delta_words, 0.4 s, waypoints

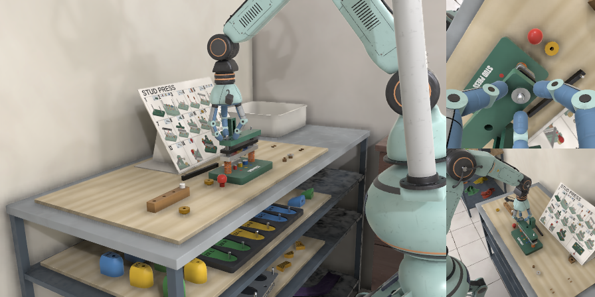R 3 292 1288, 1 100 -2, -92 2 40, 36, tips 0 -25 147, 22 13 146, -23 14 146. Base. Camera 441, -1 25 97, 100 3 0

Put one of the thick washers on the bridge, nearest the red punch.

R right 11 up 17 near 1 tipaway 0 open 1t500500500i501501500m500500501 B500500500
